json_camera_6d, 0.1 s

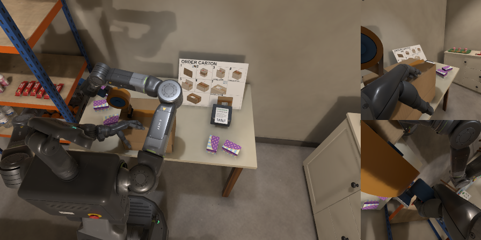R -427 -173 1161, -34 -41 85, -48 85 22, 0, tips 36 65 102, 20 35 72, 5 33 72, -9 29 69, -22 29 69. L -220 82 1172, 65 55 53, -56 81 -16, 94, tips 15 8 124, 21 -101 126, 4 -101 125, -12 -103 121, -28 -100 105. Base. Camera 2047, 0 -57 -82
{"right": {"position": [-0.427, -0.173, 1.161], "rotation": [0.810, 0.331, 0.485, -0.478, 0.851, 0.217], "gripper": 0.000, "thumb": [0.036, 0.065, 0.102], "index": [0.020, 0.035, 0.072], "middle": [0.005, 0.033, 0.072], "ring": [-0.009, 0.029, 0.069], "little": [-0.022, 0.029, 0.069]}, "left": {"position": [-0.220, 0.082, 1.172], "rotation": [0.520, 0.190, -0.833, -0.560, 0.812, -0.164], "gripper": 0.094, "thumb": [0.015, 0.008, 0.124], "index": [0.021, -0.101, 0.126], "middle": [0.004, -0.101, 0.125], "ring": [-0.012, -0.103, 0.121], "little": [-0.028, -0.100, 0.105]}, "base": [0.000, 0.000, 0.000]}

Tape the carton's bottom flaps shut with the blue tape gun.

{"right": {"position": [-0.454, -0.170, 1.170], "rotation": [0.817, 0.329, 0.474, -0.475, 0.850, 0.227], "gripper": 0.000, "thumb": [0.033, 0.077, 0.094], "index": [0.020, 0.043, 0.054], "middle": [0.005, 0.045, 0.058], "ring": [-0.009, 0.039, 0.046], "little": [-0.022, 0.039, 0.045]}, "left": {"position": [-0.222, 0.085, 1.178], "rotation": [0.536, 0.167, -0.827, -0.557, 0.807, -0.198], "gripper": 0.094, "thumb": [0.015, 0.008, 0.124], "index": [0.021, -0.101, 0.126], "middle": [0.004, -0.101, 0.125], "ring": [-0.017, -0.091, 0.124], "little": [-0.028, -0.101, 0.104]}, "base": [0.000, 0.000, 0.000]}
